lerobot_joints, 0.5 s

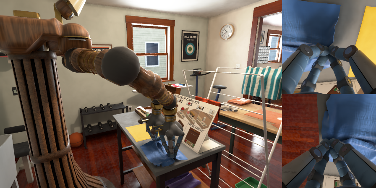R joints 86 90 -120 117 69 -68 -5, 468 -551 51, -1 -12 -99, 75 66 -9, 4, tips 0 -9 183, 11 1 184, 0 14 181, -10 2 184. L joints -28 72 -91 61 74 -87 43, 478 -374 51, 1 11 -99, -67 74 8, 6, tips 0 10 179, 11 -1 177, 1 -16 178, -9 -1 182. Torso joints 416. Base. Camera -6 -1088 539, 47 86 -22, 87 -49 -3
{"right_j1.pos": 86.4, "right_j2.pos": 89.6, "right_j3.pos": -120.4, "right_j4.pos": 117.0, "right_j5.pos": 68.7, "right_j6.pos": -68.1, "right_j7.pos": -4.7, "right_grip.pos": 2, "right_thumb_x.pos": 0.0, "right_thumb_y.pos": -9.4, "right_thumb_z.pos": 183.4, "right_index_x.pos": 11.4, "right_index_y.pos": 0.9, "right_index_z.pos": 183.6, "right_middle_x.pos": -0.5, "right_middle_y.pos": 14.2, "right_middle_z.pos": 181.5, "right_ring_x.pos": -10.4, "right_ring_y.pos": 1.5, "right_ring_z.pos": 183.9, "left_j1.pos": -28.2, "left_j2.pos": 72.2, "left_j3.pos": -91.5, "left_j4.pos": 61.0, "left_j5.pos": 74.2, "left_j6.pos": -86.6, "left_j7.pos": 42.5, "left_grip.pos": 3, "left_thumb_x.pos": 0.0, "left_thumb_y.pos": 9.5, "left_thumb_z.pos": 179.2, "left_index_x.pos": 10.6, "left_index_y.pos": -1.5, "left_index_z.pos": 177.2, "left_middle_x.pos": 0.8, "left_middle_y.pos": -16.0, "left_middle_z.pos": 178.5, "left_ring_x.pos": -8.8, "left_ring_y.pos": -1.1, "left_ring_z.pos": 182.1, "t1.pos": 415.9, "forward.pos": 0.0, "left.pos": 0.0, "turn_left.pos": 0.0}

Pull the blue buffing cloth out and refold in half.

{"right_j1.pos": 87.4, "right_j2.pos": 90.6, "right_j3.pos": -118.9, "right_j4.pos": 117.7, "right_j5.pos": 71.0, "right_j6.pos": -68.1, "right_j7.pos": -6.0, "right_grip.pos": 0, "right_thumb_x.pos": 0.0, "right_thumb_y.pos": 7.9, "right_thumb_z.pos": 174.7, "right_index_x.pos": -10.3, "right_index_y.pos": -0.2, "right_index_z.pos": 173.0, "right_middle_x.pos": 0.4, "right_middle_y.pos": -7.2, "right_middle_z.pos": 170.6, "right_ring_x.pos": 11.0, "right_ring_y.pos": 0.2, "right_ring_z.pos": 172.9, "left_j1.pos": -27.1, "left_j2.pos": 72.9, "left_j3.pos": -90.7, "left_j4.pos": 63.1, "left_j5.pos": 74.5, "left_j6.pos": -87.1, "left_j7.pos": 43.2, "left_grip.pos": 0, "left_thumb_x.pos": 0.0, "left_thumb_y.pos": -1.9, "left_thumb_z.pos": 172.3, "left_index_x.pos": -1.8, "left_index_y.pos": 0.0, "left_index_z.pos": 169.8, "left_middle_x.pos": -0.2, "left_middle_y.pos": -1.2, "left_middle_z.pos": 170.0, "left_ring_x.pos": 12.3, "left_ring_y.pos": -0.2, "left_ring_z.pos": 169.8, "t1.pos": 415.7, "forward.pos": -0.1, "left.pos": 0.1, "turn_left.pos": 0.0}
